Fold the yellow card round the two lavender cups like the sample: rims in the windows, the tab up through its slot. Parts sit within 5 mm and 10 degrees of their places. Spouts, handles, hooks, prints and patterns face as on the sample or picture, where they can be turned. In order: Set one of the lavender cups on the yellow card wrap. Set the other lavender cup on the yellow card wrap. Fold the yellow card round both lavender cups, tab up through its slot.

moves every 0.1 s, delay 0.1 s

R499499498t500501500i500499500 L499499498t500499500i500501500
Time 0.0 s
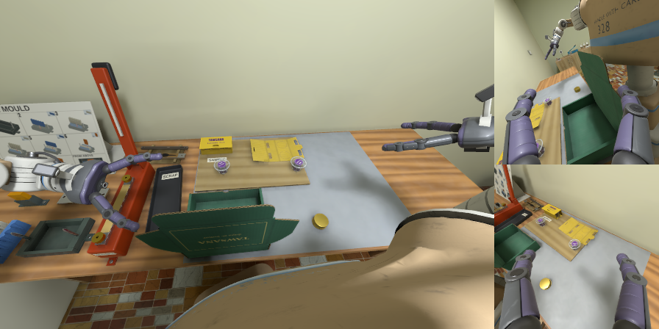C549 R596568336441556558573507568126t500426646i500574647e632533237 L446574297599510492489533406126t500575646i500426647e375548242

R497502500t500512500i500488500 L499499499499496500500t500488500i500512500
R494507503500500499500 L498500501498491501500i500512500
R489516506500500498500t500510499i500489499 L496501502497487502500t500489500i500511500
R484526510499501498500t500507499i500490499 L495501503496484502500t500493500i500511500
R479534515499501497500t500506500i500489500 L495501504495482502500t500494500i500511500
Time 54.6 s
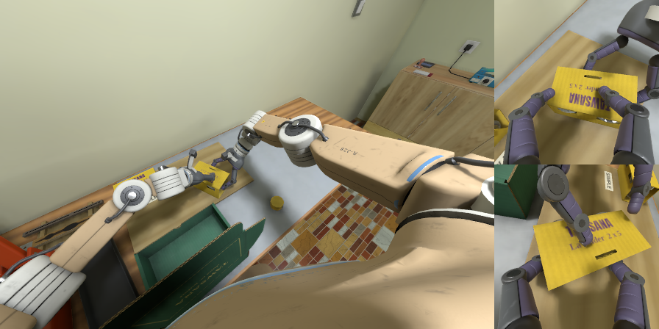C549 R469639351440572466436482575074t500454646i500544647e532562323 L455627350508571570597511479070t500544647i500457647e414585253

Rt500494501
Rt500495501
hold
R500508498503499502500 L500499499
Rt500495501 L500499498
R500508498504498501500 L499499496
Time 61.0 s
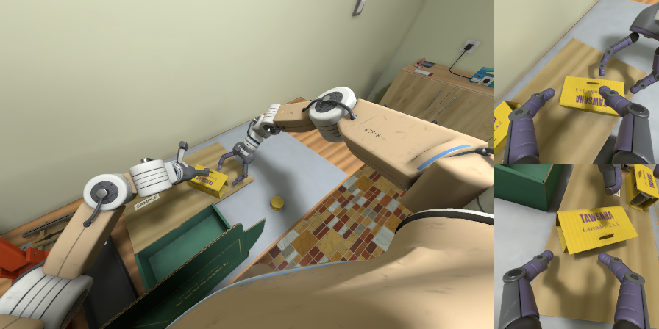C549 R481632353442572462429479567072t500455646i500543647e551550332 L453612344507571570597511479070t500544647i500457647e418589250

R533475513 L500484499
R525481509 L499491498
R516487505
R508493501 L499498498
hold
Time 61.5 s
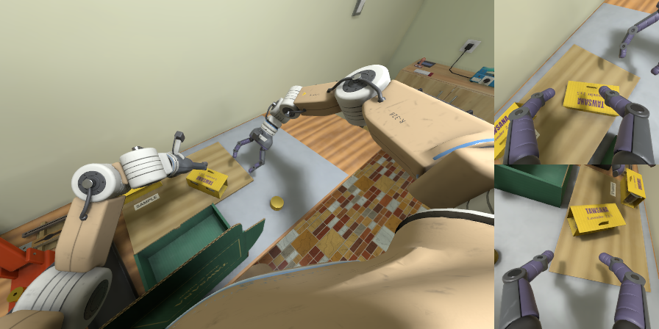C549 R496622359442572462429479567073t500455646i500544647e561542335 L453605344507571570597511479070t500544647i500457647e425589252

hold
R499498498
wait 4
R499499497
R499498496 L499498498
hold
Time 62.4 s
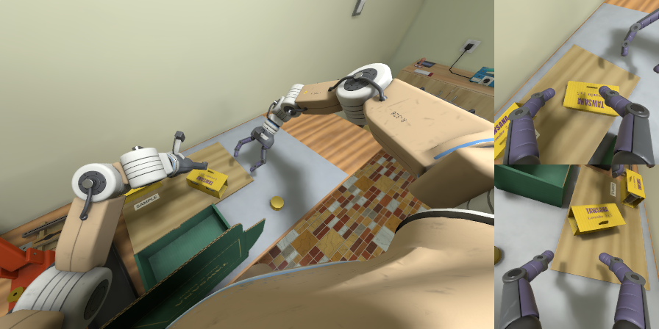C549 R496621360442572461429479567073t500455646i500544647e561542335 L453605344507571570597511480070t500544647i500457647e425589252

R500498498
hold
hold
hold
hold
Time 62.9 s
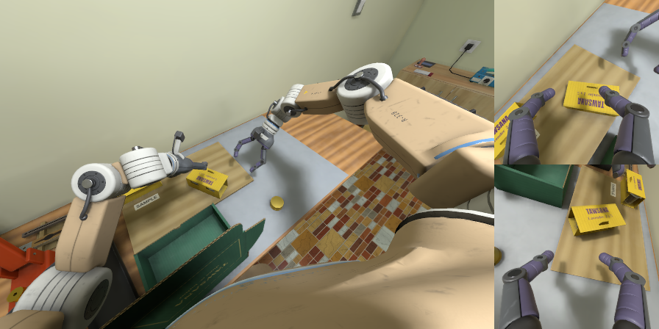C549 R496621359442572461429479567073t500455646i500544647e561541335 L453605344507571570597511480070t500544647i500457647e425589252

hold
hold
hold
hold
hold
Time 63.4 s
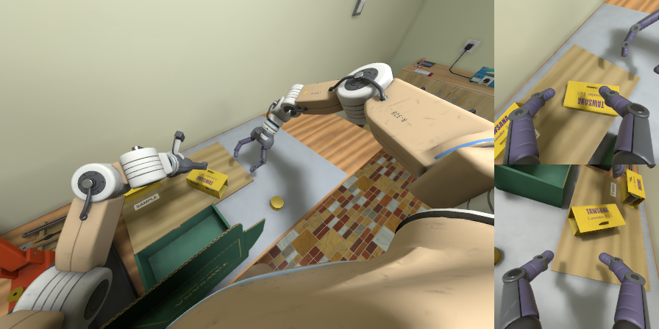C549 R496621359442572461429479567073t500455646i500544647e561541335 L453605344507571570597511480070t500544647i500457647e425589252

done
